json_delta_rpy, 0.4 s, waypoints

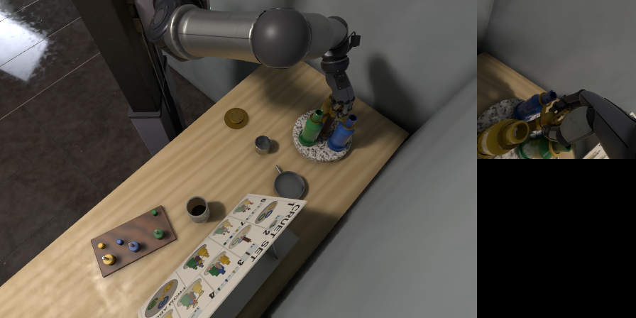R 464 -216 174, 0 0 -100, 39 -92 0, 20, tips 13 23 104, 20 55 105, 4 55 105, -8 36 47. Base. Camera 188 -687 873, 1 42 -91, 100 -2 0

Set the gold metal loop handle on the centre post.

{"arm": {"position": {"x": 1.2, "y": 0.0, "z": -0.6}, "rotation": {"roll": 0.1, "pitch": 0.0, "yaw": -54.9}, "grip": 0.06, "thumb": {"thumb_x": 1.9, "thumb_y": 12.8, "thumb_z": -3.0}, "index": {"index_x": -1.0, "index_y": -6.8, "index_z": -1.9}, "middle": {"middle_x": 0.0, "middle_y": -5.0, "middle_z": -1.7}, "ring": {"ring_x": 0.0, "ring_y": 0.0, "ring_z": -0.1}}, "base": {"forward": 0.1, "left": 0.0, "turn_left": 0.0}}
